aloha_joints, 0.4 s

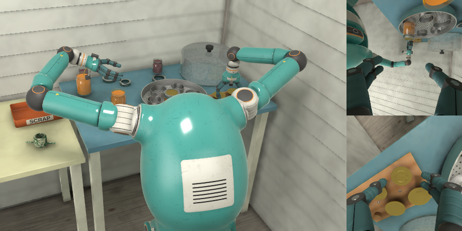R joints 133 94 -108 114 104 -77 -29, 464 -335 60, 0 0 -100, 33 95 0, 73, tips 0 -46 145, 12 43 147, -12 43 147. L joints 79 95 -40 98 -15 74 14, 463 212 248, -10 -93 -34, 99 -10 -1, 91, tips 0 55 145, 12 -54 146, -12 -54 146. Torso joints 372. Base. Camera -1106 391 1058, 80 -23 -55, -24 -97 5
[1.374, 1.666, -0.701, 1.708, -0.258, 1.289, 0.249, 0.72, 0.000, 0.055, 0.145, 0.012, -0.054, 0.146, -0.012, -0.054, 0.146, 2.325, 1.643, -1.885, 1.982, 1.813, -1.336, -0.502, 0.58, 0.000, -0.046, 0.145, 0.012, 0.043, 0.147, -0.012, 0.043, 0.147, 0.372, 0.000, 0.000, 0.000]

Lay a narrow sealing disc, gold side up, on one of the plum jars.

[1.374, 1.667, -0.701, 1.708, -0.258, 1.289, 0.249, 0.73, 0.000, 0.055, 0.145, 0.012, -0.054, 0.146, -0.012, -0.054, 0.146, 2.263, 1.643, -1.901, 1.979, 1.773, -1.272, -0.516, 0.48, 0.000, -0.043, 0.145, 0.012, 0.040, 0.147, -0.012, 0.040, 0.147, 0.372, 0.000, 0.000, 0.000]
